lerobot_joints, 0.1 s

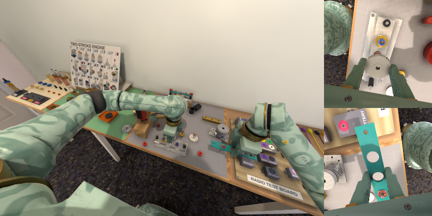R joints 50 31 -42 114 162 164 72, 439 -182 125, 0 1 -100, -100 0 0, 27. L joints 79 27 -86 105 106 -109 23, 436 82 83, 0 0 -100, 100 0 0, 45. Torso joints 302. Base. Head 20 45. Camera 157 28 560, 66 24 -71, 34 -94 0
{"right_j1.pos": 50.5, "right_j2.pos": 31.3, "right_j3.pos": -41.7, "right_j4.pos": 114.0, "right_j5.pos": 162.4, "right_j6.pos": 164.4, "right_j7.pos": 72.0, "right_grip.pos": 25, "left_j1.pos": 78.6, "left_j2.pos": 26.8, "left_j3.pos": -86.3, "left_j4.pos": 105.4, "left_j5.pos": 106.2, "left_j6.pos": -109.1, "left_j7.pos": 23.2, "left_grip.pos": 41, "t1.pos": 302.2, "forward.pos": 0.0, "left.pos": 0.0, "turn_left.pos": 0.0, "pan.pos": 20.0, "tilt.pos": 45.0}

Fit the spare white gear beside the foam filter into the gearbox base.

{"right_j1.pos": 50.5, "right_j2.pos": 31.3, "right_j3.pos": -41.7, "right_j4.pos": 114.0, "right_j5.pos": 162.4, "right_j6.pos": 164.4, "right_j7.pos": 72.0, "right_grip.pos": 0, "left_j1.pos": 77.9, "left_j2.pos": 26.9, "left_j3.pos": -86.4, "left_j4.pos": 105.0, "left_j5.pos": 105.3, "left_j6.pos": -108.6, "left_j7.pos": 22.8, "left_grip.pos": 32, "t1.pos": 302.2, "forward.pos": 0.0, "left.pos": 0.1, "turn_left.pos": 0.0, "pan.pos": 20.0, "tilt.pos": 45.0}
